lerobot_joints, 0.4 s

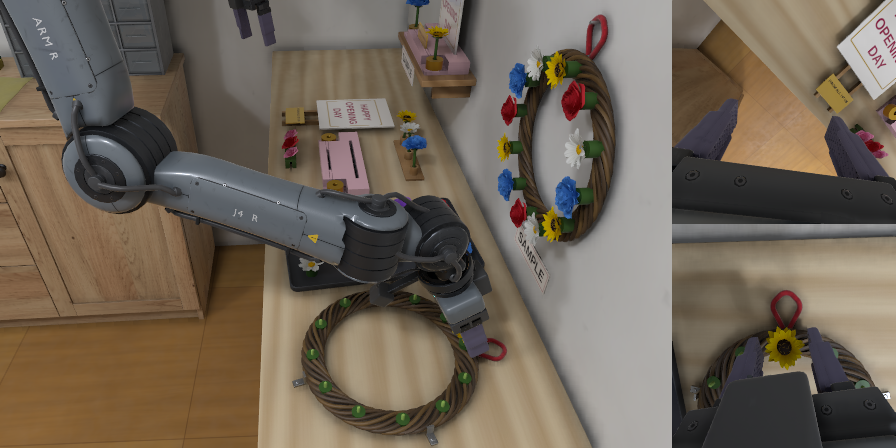R joints 1 8 33 77 -29 -58 5, 453 -491 51, 37 -6 -93, -17 -99 0, 50. L joints 35 64 -54 94 -66 -20 -58, 445 405 176, 14 -7 -99, 27 -96 11, 94. Torso joints 616. Base. Camera 74 -872 644, 33 71 -62, 91 -41 0
{"right_j1.pos": 1.0, "right_j2.pos": 8.4, "right_j3.pos": 32.8, "right_j4.pos": 76.7, "right_j5.pos": -28.5, "right_j6.pos": -58.0, "right_j7.pos": 5.4, "right_grip.pos": 53, "left_j1.pos": 35.2, "left_j2.pos": 63.9, "left_j3.pos": -53.7, "left_j4.pos": 93.5, "left_j5.pos": -66.5, "left_j6.pos": -20.3, "left_j7.pos": -57.6, "left_grip.pos": 100, "t1.pos": 616.3, "forward.pos": 0.0, "left.pos": 0.0, "turn_left.pos": 0.0}

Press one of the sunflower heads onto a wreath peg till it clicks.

{"right_j1.pos": 1.8, "right_j2.pos": 8.0, "right_j3.pos": 33.9, "right_j4.pos": 79.0, "right_j5.pos": -30.3, "right_j6.pos": -60.7, "right_j7.pos": 6.2, "right_grip.pos": 53, "left_j1.pos": 35.3, "left_j2.pos": 63.9, "left_j3.pos": -53.7, "left_j4.pos": 93.5, "left_j5.pos": -66.5, "left_j6.pos": -20.3, "left_j7.pos": -57.6, "left_grip.pos": 100, "t1.pos": 616.3, "forward.pos": 0.0, "left.pos": -0.1, "turn_left.pos": 0.0}
